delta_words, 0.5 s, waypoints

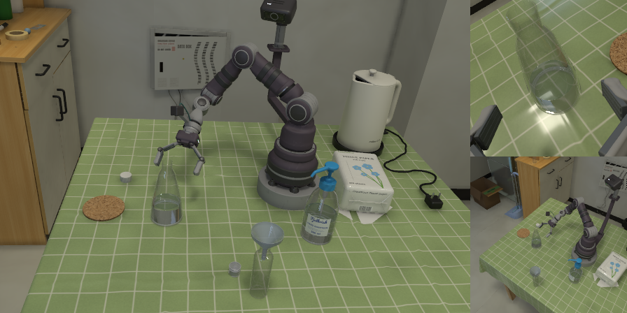R -95 575 899, -24 56 -79, -95 0 30, 92. Camera 680, 4 50 86, 100 -9 0

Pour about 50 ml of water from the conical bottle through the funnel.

R left 5 down 11 near 15 tipaway 0
